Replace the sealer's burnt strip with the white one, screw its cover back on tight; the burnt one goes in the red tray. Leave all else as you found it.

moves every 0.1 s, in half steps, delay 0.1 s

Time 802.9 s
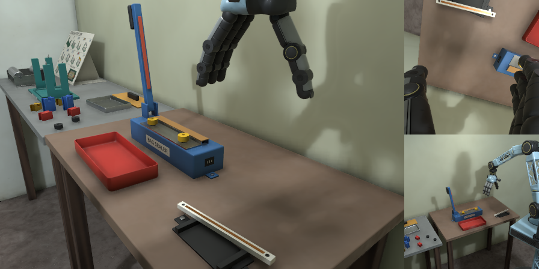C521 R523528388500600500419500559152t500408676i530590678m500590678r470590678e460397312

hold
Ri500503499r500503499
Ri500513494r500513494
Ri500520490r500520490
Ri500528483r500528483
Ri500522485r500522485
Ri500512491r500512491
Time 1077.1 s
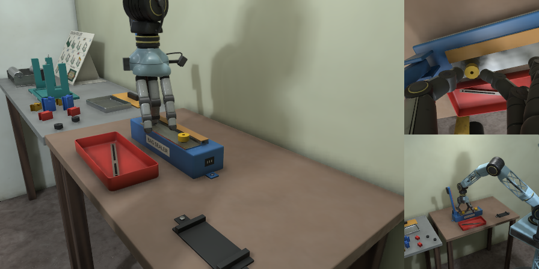C521 R467565454501600500542499409029t500473675i530604672m500525678r470604672e416425378

R500498498500408502500i500513491m500501500r500513491
R502500498502408500500t500501500i500516487m500499500r500517487
R500500498502408500500t500504500m500496500e548490479
R500500498500414500500
R500502500500444500500t500504500m500496500
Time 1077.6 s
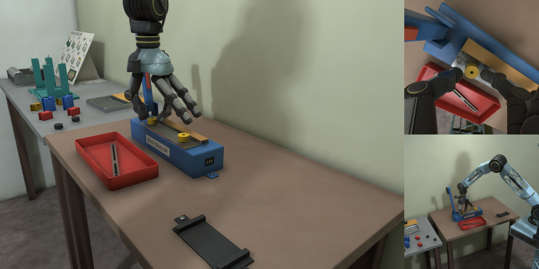C521 R467565454501600500595499469029t500473675i530621660m500525678r470623659e426422374

R500502500500484502500t500504500m500501500
R498502500500534502500t500502500m500496499r500500499
R500502500500570500500t500506498i500496504m500488496r500497502
R498502502500590500500t500510496i500493506m500480493r500494505
R498502502500594500500t500511496i500492506m500481493r500493506
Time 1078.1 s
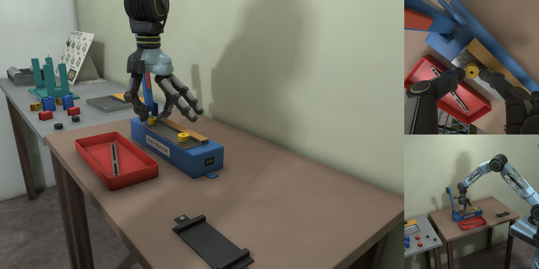C521 R467565454500600500596500470022t500477675i530624657m500522678r470621661e427422374

R500502502500594500500t500511496i500492506m500480493r500494504
R500502502500594500500t500511496i500492506r500495504
R500502502500594500500i500492505r500496503
R500502502498594500500i500492505r500493504
R499502504498592500500i500492505r500496502
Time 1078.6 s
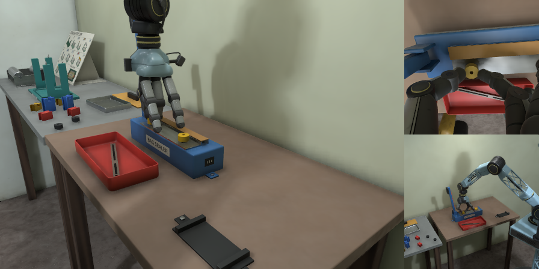C521 R467565454500600500550500413020t500478675i530613666m500521677r470611668e417424378

R499502504498592500500i500492505r500498501
R500502502500594498500i500492505r500496502
R500504502500588498500t500508498i500495503m500485495
R500500502500556500500t500503499i500501499m500495498r500498501
R502498502500522500500t500499500i500505497m500501500r500502499
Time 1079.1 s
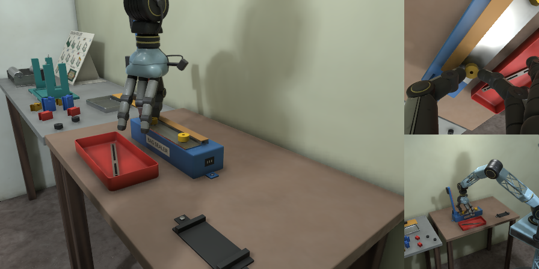C521 R467565454501600500464500407020t500478675i530600674m500521677r470603673e406428382

R502500500500504500500
Rt500499500
Rt500499500m500500499
R500500500t500497500m500502500
Rt500495500m500503500
Rt500496500
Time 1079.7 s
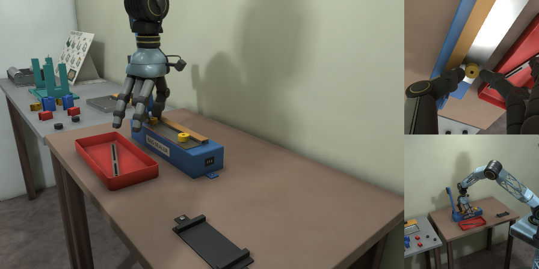C521 R467565455500600500455500411025t500476675i530605671m500524678r470605672e405429382

R500500498500480500500i500507496r500507496
R500498498500446500500i500513491m500501500r500513491
R500498498500418500500i500513491m500501500
R502498498500408500500t500499500i500511492r500509493
R500498498500406500500t500499501i500508494r500509492
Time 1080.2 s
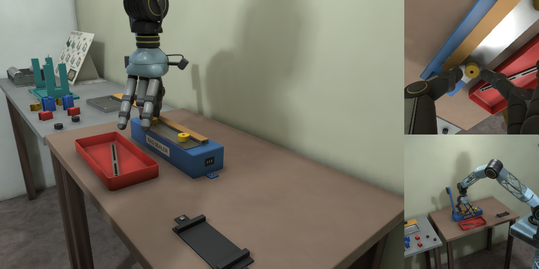C521 R467565454500600500486500401031t500472675i530615664m500526678r470614666e409427381

R500500498500406500500i500505496
R500500498500408500500i500503497r500505496
R500498498502408500500t500499500i500502498r500505496
R500498498502408500500
R501498496500408502500r500504496
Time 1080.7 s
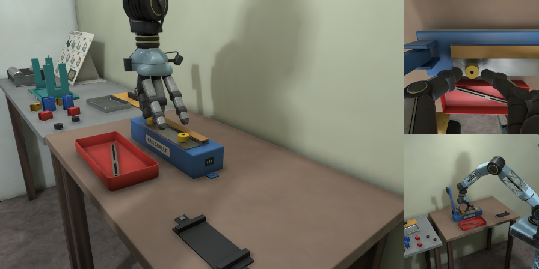C521 R467565454501600500563499422033t500471676i530623658m500527678r470621661e419423377

R500500498500408500500t500504500m500497500
R500500500500408500500t500505500m500496500
R500502500500428500500m500496500
R502502500500462502500t500505500m500496500
R500504500500508502500t500501500m500499500
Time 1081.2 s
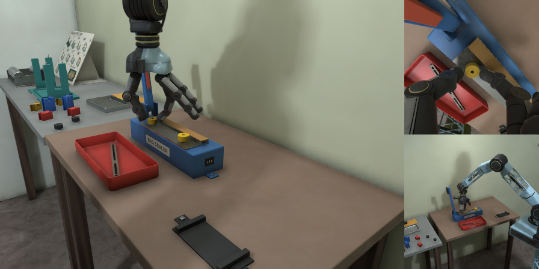C521 R467565454501600500599499489026t500474676i530624657m500524678r470624657e428422373

R498502500500554500500t500503499i500499501m500495498r500498502
R498502502500584500500t500507497i500493506m500489496r500494505
R500500502500594500500t500511496m500481493r500493506
R500500502500594500500t500511496i500492506m500481493r500492506
R500500502500594500500t500511496i500492506m500481493r500492506
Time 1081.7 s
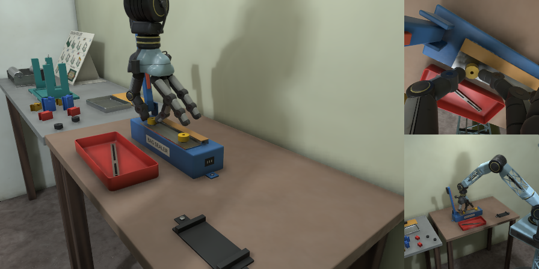C521 R467565454500600500585500448021t500477675i530619661m500522677r470620661e423423375

R500502502500592500500t500512496i500492506r500492506
R500502502500592500500i500492505r500492505
R500502502498592500500i500492505r500492505
R500502502498594500500i500492505r500492505
R500502502498594500500t500511496i500492505r500492505
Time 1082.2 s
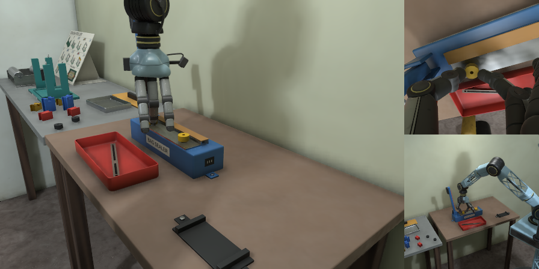C521 R467565454500600500520500402020t500478675i530607670m500521677r470608669e413426379

R500502502500592498500i500492504r500492505
R500500502500572498500t500506498i500498501m500490497r500498501
R500498500500538500500t500499500i500505497m500499500r500505497
R500498500498492500500m500501500
R500500498500446500500t500499500
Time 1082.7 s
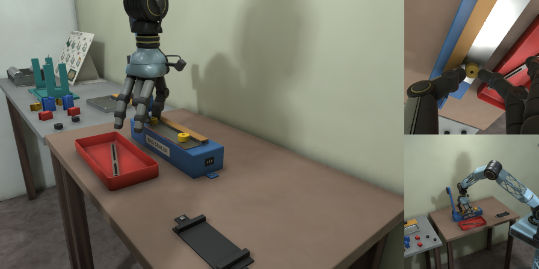C521 R467565455500600500455501411020t500478675i530601674m500521677r470601673e405429382

R500500498500416500500t500499500m500501500
R503498496500406500500t500498500
R502498498500406500500t500496500m500503500
R500500498500408500500t500497500
R500500498500408500500i500503499r500502498
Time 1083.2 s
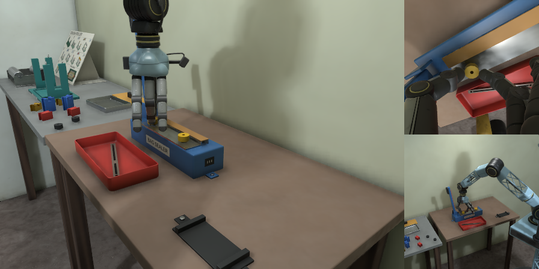C521 R467564454501600500519500402025t500475675i530605671m500524678r470606671e412426379

R500498498500408500500t500498500i500511493r500510493
R500498498502406502500t500498500i500514490m500501500r500514491e550484480
R501498496500408502500t500498501r500512492
R502500498500408500500t500502501i500511491m500498501r500510492
R498500500500408500500t500503501m500496501
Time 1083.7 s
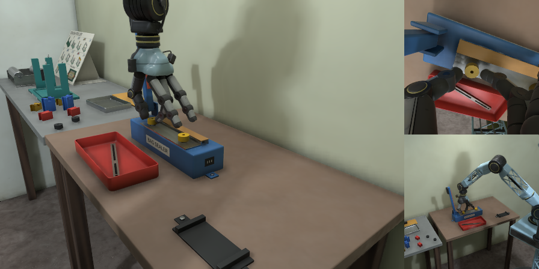C521 R467565454500600500585500447031t500472675i530618663m500526678r470620662e423422375

R500502500502426500500t500505500m500496500
R502502498502462500500t500505500i500501499m500499500
R500502500500510502500t500503499i500499500m500495498r500503497
R498502502498556502500t500508497i500496503m500487495r500500499
R500502502500584500500t500512495i500493506m500479492r500496503
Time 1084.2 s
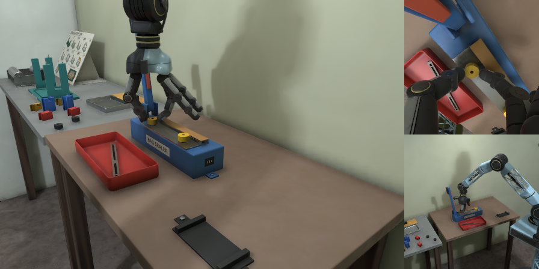C521 R467565454500600500599500490024t500476676i530624658m500523678r470621660e429421373

R498500502500592500500i500492506m500479493r500494505
R498500502500594500500t500511496i500492506r500494504
R500502502500594500500t500507497i500492506m500485495r500496502
R500502502500594500500t500503499i500492505m500491497r500499501
R500504502498594500500t500502500i500492505m500494499r500498501
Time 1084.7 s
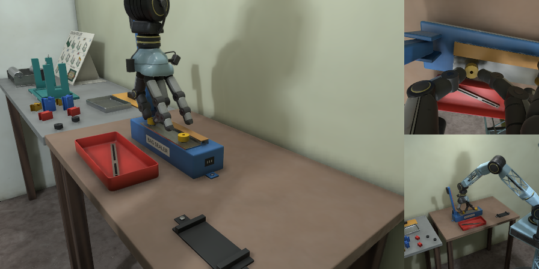C521 R467565454500600500570500428019t500478675i530614665m500521677r470611668e419423377

R500504502498592500500i500498501m500494498r500499500
R500502502498592498500i500502499r500502498
R500504502500594498500i500504498r500503498
R502504502500594500500
R502502502500574500500t500501499i500501500m500497499r500499500
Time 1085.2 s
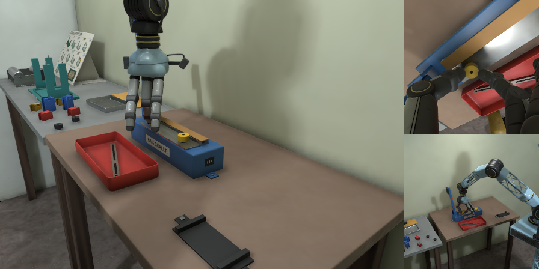C521 R467565454500600500487500401021t500477675i530610668m500522678r470611667e409427381

R502500500500538500500t500499500i500497501m500499500r500498501
Rm500501500r500498501
R500500500t500499500i500498501
R500500500498500500500t500498500m500501500
Rm500501500
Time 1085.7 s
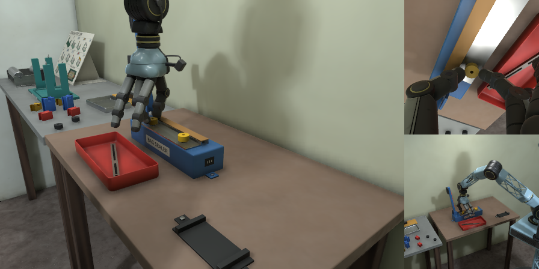C521 R467565455500600500455501411023t500476675i530608669m500523678r470610668e405429383

R500500500500500500500t500495500m500504500
Rm500503500
hold
R500500500500494500500i500506496m500501500r500506496
R500500498500464500500i500510493r500509494
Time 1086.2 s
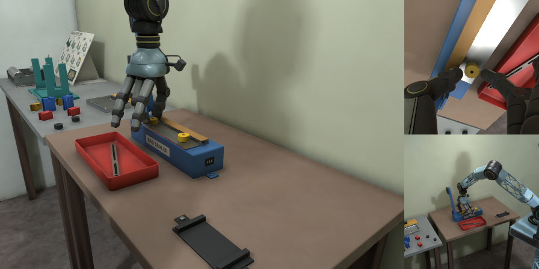C521 R467565455500600500455500411031t500472675i530609669m500526678r470610668e405429383

R500498498500430500500
R502498498500410500500t500499501
R502498498500406500500i500504497r500503497
R500498498500406500500i500504496r500504496
R500500498500408500500i500504496r500505496
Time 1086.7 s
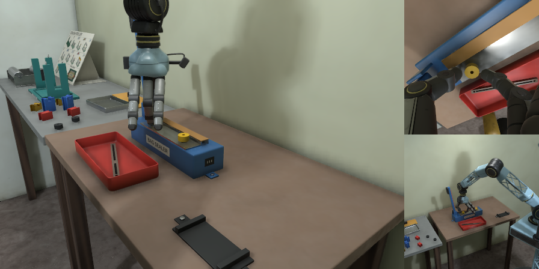C521 R467565454501600500511500401033t500471676i530619662m500527678r470619662e411426380

R500500498500408502500i500504497
R500498498500408502500r500502498
R500498498502408500500i500502499
R500500498502408500500t500502500m500498500r500501499
R500500498500408500500t500506500m500495500e548492481
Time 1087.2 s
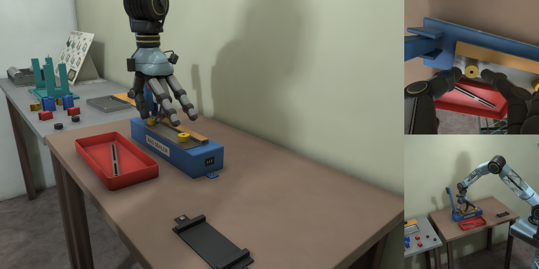C521 R467564454500600499575499434033t500470676i530625657m500527678r470623658e421423376

R502500500500414500500
R500500500500444500500t500505500m500495500
R498502500500484502500t500502499m500497499
R498504500500534502500t500505498i500499501m500492497r500496503
R500504500500572500500i500497502r500494505
